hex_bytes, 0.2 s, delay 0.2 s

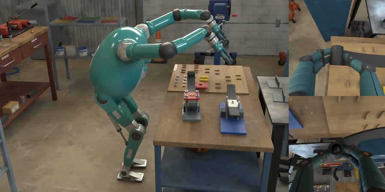R 486 685 1983, 61 79 -9, 16 -1 99, 25, tips 0 -23 145, 12 18 147, -12 19 145. L 554 678 2406, 62 78 -8, -16 2 -99, 24, tips 0 22 145, 12 -21 146, -12 -19 146. Base. Camera 886, -1 41 91, 100 4 0

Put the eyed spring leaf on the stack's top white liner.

800800800800800800EBA800800800800800800800800800800800800800800800EC2800800800800800800800800800800770800
